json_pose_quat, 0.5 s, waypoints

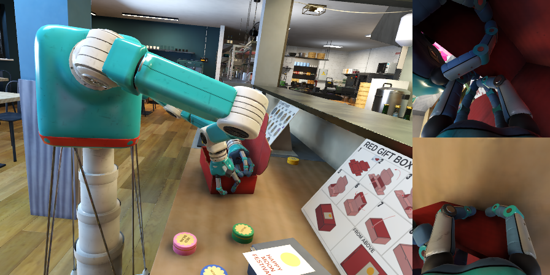R 434 -119 777, 35 -2 -94, -63 73 -25, 20, tips 0 -22 120, 19 0 119, 0 12 118, -6 0 118. L 484 -138 843, -5 -90 -42, 7 42 -91, 0, tips 0 -2 116, 13 0 124, 0 -12 123, -11 0 123. Base. Camera 87 -877 1180, 30 92 -26, 95 -29 10
{"right": {"position": [0.434, -0.119, 0.777], "rotation": [0.163, -0.358, 0.917, -0.073], "gripper": 0.020, "thumb": [0.000, -0.022, 0.120], "index": [0.019, 0.000, 0.119], "middle": [0.000, 0.012, 0.118], "ring": [-0.006, 0.000, 0.118]}, "left": {"position": [0.484, -0.138, 0.843], "rotation": [0.001, -0.043, -0.842, 0.537], "gripper": 0.000, "thumb": [0.000, -0.002, 0.116], "index": [0.013, 0.000, 0.124], "middle": [0.000, -0.012, 0.123], "ring": [-0.011, 0.000, 0.123]}, "base": [0.000, 0.000, 0.000]}

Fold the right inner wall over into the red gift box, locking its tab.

{"right": {"position": [0.434, -0.120, 0.776], "rotation": [0.158, -0.357, 0.918, -0.069], "gripper": 0.017, "thumb": [0.000, -0.019, 0.119], "index": [0.017, 0.000, 0.118], "ring": [0.001, 0.000, 0.114]}, "left": {"position": [0.482, -0.137, 0.832], "rotation": [0.002, -0.043, -0.845, 0.533], "gripper": 0.035, "thumb": [0.000, 0.038, 0.129], "index": [0.010, 0.000, 0.123], "middle": [0.000, -0.011, 0.123]}, "base": [0.000, 0.000, 0.001]}
